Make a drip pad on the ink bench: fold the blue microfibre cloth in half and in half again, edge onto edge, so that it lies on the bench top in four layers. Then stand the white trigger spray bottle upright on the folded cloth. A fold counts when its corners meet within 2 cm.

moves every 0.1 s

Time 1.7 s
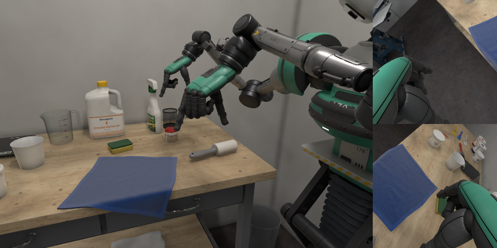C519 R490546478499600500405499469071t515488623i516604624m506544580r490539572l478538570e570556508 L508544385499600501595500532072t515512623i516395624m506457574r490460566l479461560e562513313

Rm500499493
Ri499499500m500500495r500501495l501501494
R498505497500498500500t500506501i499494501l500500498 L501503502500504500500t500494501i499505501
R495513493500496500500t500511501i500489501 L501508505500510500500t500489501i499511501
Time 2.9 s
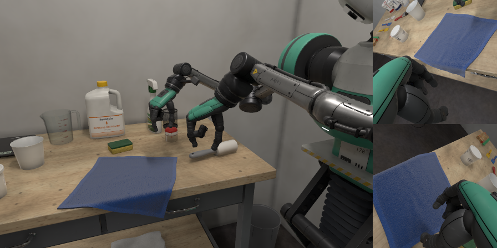C519 R476576463500600500422500438031t515514624i515578625m506544574r490540565l479539559e568560504 L511563396500600500589500454021t515479624i515430625m506457574r490460566l479461560e565525306

R484536481499488501500t500496500i500506500m500500501r500500501l500500501 L503523514500529500500t500493500i500505500
R486532482499489500500i500504500 L503522514501528500500t501496499i501507499
R488526485499491500500 L503519512501523500500t502481494i503523493m500500497r500499498l500500498
R491520489500493501500 L502515509501518500500t500496499i500504499m500499500r500499500l501500500
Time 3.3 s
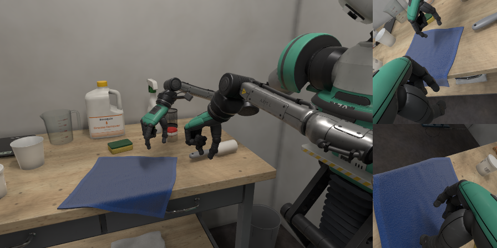C519 R471589456501600500431500427036t515512624i515582625m506544575r490540566l479539560e563563500 L512572402500600500567500426001t516466622i517444622m506457573r490460565l478461559e565531307

R494512493500495501500 L502509505500511500500t501483495i502513495m500500498r500499498l500500498
R498505497 Lt499509503i498487504m500500502r500500501l500500501
L501500501l500500501
L500500500
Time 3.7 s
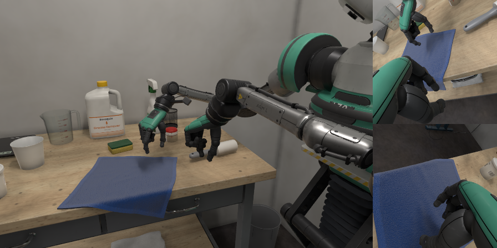C519 R470591455500600500434500425036t515511624i515582625m506544575r490540566l479539560e562563498 L512573403500600500562500422010t516471624i516435625m506456574r490460566l479461559e565532308

hold
hold
R500501500
R500508500
R500516500
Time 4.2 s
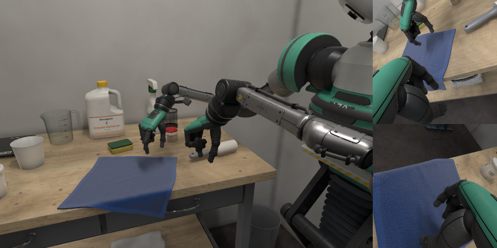C519 R470592455500600500434500425036t515511624i515582625m506544575r490540566l479539560e562564498 L512573403500600500562500422014t515474624i515433625m506456574r490460566l479461560e565532308

R501524500
R500526500
R500525500
R500520500
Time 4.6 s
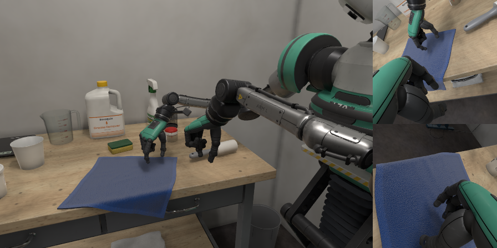C519 R470602455500600500434500425036t515511624i515582625m506544575r490540566l479539560e564567496 L512573403500600500562500422014t515474624i515433625m506456574r490460566l479461560e565532308

R501515500
R501510500
R500507500
R500505500
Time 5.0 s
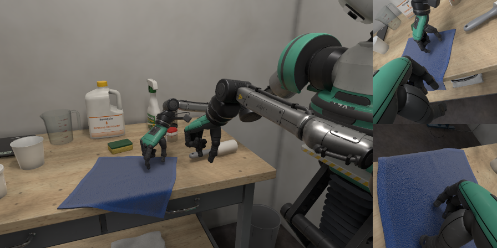C519 R470607455500600500434500425036t515511624i515582625m506544575r490540566l479539560e565568495 L512573403500600500562500422014t515474624i515433625m506456574r490460566l479461560e565532308

R500504500
R500503500
R500503499
R500503499
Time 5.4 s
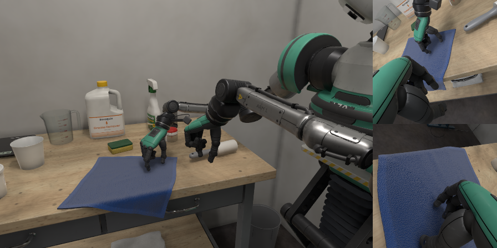C519 R470609455500600500434500425036t515511624i515582625m506544575r490540566l479539560e565568495 L512573403500600500562500422014t515474624i515433625m506456574r490460566l479461560e565532308

R501503500
R501503500
hold
R500501500
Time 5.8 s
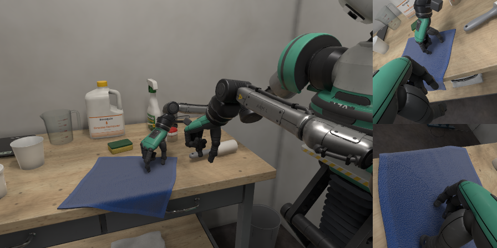C519 R470610455500600500434500425036t515511624i515582625m506544575r490540566l479539560e565569495 L512573403500600500562500422014t515474624i515433625m506456574r490460566l479461560e565532308

hold
hold
hold
R500501500
R500502500
R500503500
hold
hold
R500503500i499501501
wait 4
R501503504500499500500
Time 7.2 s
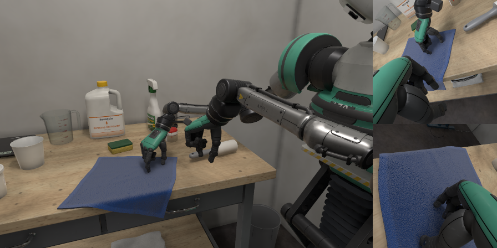C519 R470610455500600500434500425036t515511624i515581626m506544575r490540566l479539560e565569495 L512573403500600500562500422014t515474624i515433625m506456574r490460566l479461560e565532308

R502503510500497500500t500501500i500502499
R503503517500494499500
R504503523500492499500t500507499i501493499m500500499r500500499l500500499
R504502528501490500500t500516498i502483499m500500497r500500497l501500497
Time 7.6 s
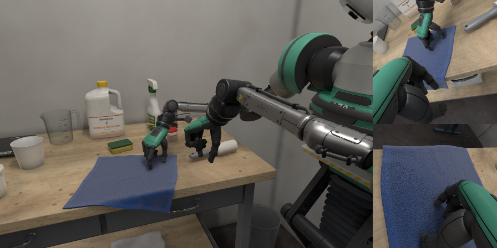C519 R471610461500600500441500420030t516517624i515581625m506544574r490540566l479539559e565567496 L512573402500600500562500422014t515474624i515433625m506456574r490460566l479461560e565532308

R504502530500489500500t500517498i502482499
R503502530500488500500t500510499i501488499m500500497r500500497
R501502531500488500500m500500497r500500497l501500497
R500502530501489500500t499500501m500500497
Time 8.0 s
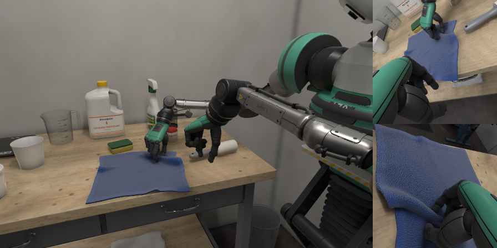C519 R472610473500600499454499411010t516531622i516568624m506544570r490540562l479539556e564564499 L512573403500600500562500422014t515474624i515433625m506456574r490460566l479461560e565532308

R500502527501490500500t499498501i499500500m500500497r500500497
R500502522501492500500m500500497r500501498l500501499
R499502518500494499500t499497501i499501501m500500499
R499502512500496499500t499497501m500500501r500501500l500501501
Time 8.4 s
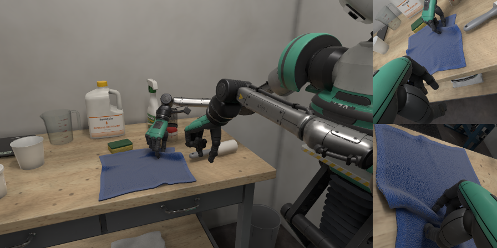C519 R472610481500600499464499407011t516530623i515570625m506544567r490540560l479540554e561562499 L512573403500600500562500422014t515474624i515433625m506456574r490460566l479461560e565532308

Rm500500502r500501502l500500502
Rm500500503
Rr500500502l500499502
Ri500499500m500500502r500500502
R500495501t500507499i501491498 L499502505500501500500
